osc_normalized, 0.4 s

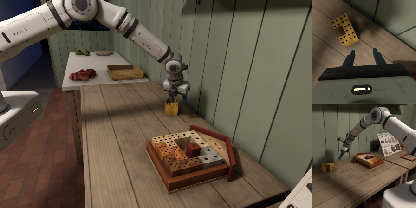R 785 205 112, 25 36 -90, 82 -57 0, 55. Camera 582 -619 459, 10 91 -40, 99 -10 4

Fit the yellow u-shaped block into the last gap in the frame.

[0.049, 0.535, -0.044, 0.021, -0.007, 0.413, -0.01]
